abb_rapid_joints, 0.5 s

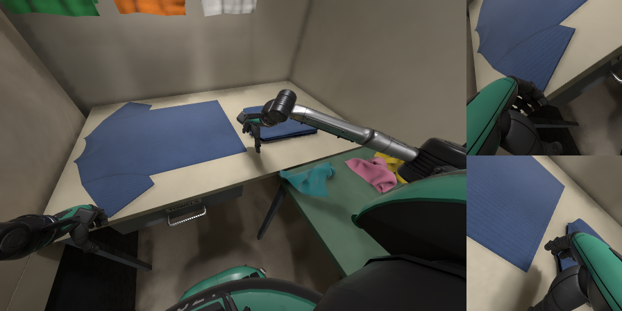R joints 48 65 -48 116 -133 69 -134, 508 -259 949, 0 0 -100, 100 0 0, 96, tips 15 -12 123, 21 106 124, 4 106 125, -13 107 122, -28 104 102. L joints -9 26 5 138 23 -95 17, 351 256 886, -18 0 -98, -98 -1 18, 58, tips 15 -10 125, 21 -83 125, 4 -83 125, -12 -83 122, -27 -85 109. Torso joints 290. Base. Head -20 43. Camera 111 -28 1345, 63 -25 -73, -34 -94 3
T_ROB_R: MoveAbsJ [47.6,64.9,-48.1,115.7,-133.1,69.1,-133.6], vmax, fine, tool0;
T_ROB_R: g_MoveTo 96.0;
T_ROB_R: Set_thumb [14.9,-12.0,123.1];
T_ROB_R: Set_index [21.1,105.7,124.2];
T_ROB_R: Set_middle [3.9,106.3,125.3];
T_ROB_R: Set_ring [-12.5,106.7,121.6];
T_ROB_R: Set_little [-28.2,104.4,102.2];
T_ROB_L: MoveAbsJ [-9.3,26.1,4.6,138.1,22.6,-95.3,16.9], vmax, fine, tool0;
T_ROB_L: g_MoveTo 57.7;
T_ROB_L: Set_thumb [14.8,-10.3,124.8];
T_ROB_L: Set_index [20.8,-82.8,125.4];
T_ROB_L: Set_middle [4.1,-83.2,125.3];
T_ROB_L: Set_ring [-12.2,-83.3,121.5];
T_ROB_L: Set_little [-27.3,-85.3,109.2];
Set_torso [290.3];
Set_base [0.0,0.0,0.0];
Set_head [-20.1,43.0];

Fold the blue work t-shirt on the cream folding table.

T_ROB_L: MoveAbsJ [6.5,26.5,1.2,126.2,22.0,-89.1,14.8], vmax, fine, tool0;
T_ROB_L: g_MoveTo 57.5;
T_ROB_L: Set_thumb [14.8,-10.6,124.8];
T_ROB_L: Set_index [20.8,-83.0,125.4];
T_ROB_L: Set_middle [4.1,-83.3,125.3];
T_ROB_L: Set_ring [-12.3,-83.9,121.5];
T_ROB_L: Set_little [-27.0,-85.5,108.8];
